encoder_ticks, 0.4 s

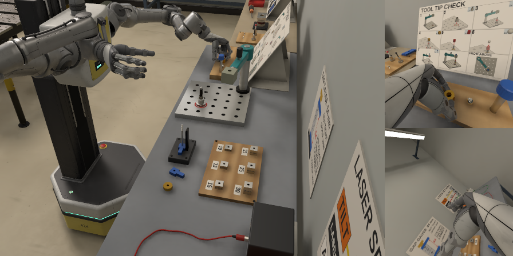R joints -31 107 64 144 -145 90 -9, 493 -405 1188, 99 13 -3, 13 -99 8, 104, tips 9 -10 133, 25 112 135, 7 113 135, -11 113 131. L joints 42 68 -44 133 35 -82 116, 625 261 885, 29 -40 -87, -80 -60 1, 12, tips 16 -29 122, 18 -66 123, 7 -49 68, -11 -47 60. Torso joints 574. Base. Camera 839 -1267 1621, -19 78 -60, 97 24 0
1690,3266,2780,3684,400,3068,1951,104,9,-10,133,25,112,135,7,113,135,-11,113,131,2523,2820,1551,3560,2445,1120,3368,12,16,-29,122,18,-66,123,7,-49,68,-11,-47,60,574,0,0,2048

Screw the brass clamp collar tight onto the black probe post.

1690,3266,2781,3684,400,3068,1950,104,9,-10,133,25,112,135,7,113,135,-11,113,131,2601,2837,1592,3573,2558,1084,3335,0,16,-36,120,19,-60,121,7,-48,68,-11,-47,60,574,0,0,2048
